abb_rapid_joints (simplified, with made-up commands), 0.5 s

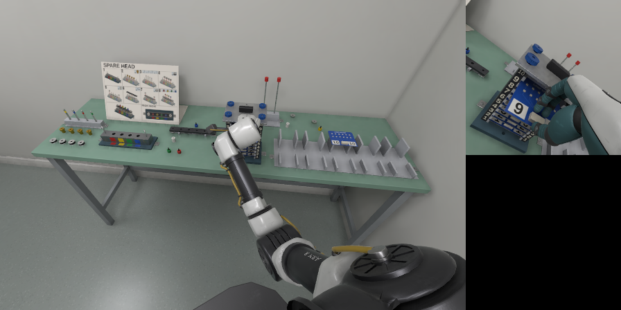R joints 24 8 91 -24 -67 34, 590 -365 193, 27 -19 -94, 77 -54 33, 14, tips 15 30 125, 24 59 126, 6 59 125, -10 43 56, -22 42 51. Torso joints 413. Base. Head -28 45. Camera 67 -42 713, 62 -33 -71, -47 -88 0
MoveAbsJ [24.5,7.6,91.0,-23.6,-67.4,34.2], v10, fine, tool0;
g_MoveTo 13.8;
Set_thumb [15.3,30.4,124.9];
Set_index [24.5,59.0,125.7];
Set_middle [6.5,59.4,125.1];
Set_ring [-9.8,42.8,55.5];
Set_little [-21.9,42.2,50.7];
Set_torso [412.6];
Set_base [0.0,0.0,0.0];
Set_head [-27.9,45.1];

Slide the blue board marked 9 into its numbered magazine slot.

MoveAbsJ [16.4,7.4,87.6,-47.0,-42.8,54.1], v200, fine, tool0;
g_MoveTo 21.1;
Set_thumb [15.1,28.2,124.3];
Set_index [23.5,64.2,125.6];
Set_middle [6.5,64.4,124.5];
Set_ring [-9.7,40.0,64.9];
Set_little [-21.5,38.9,59.4];
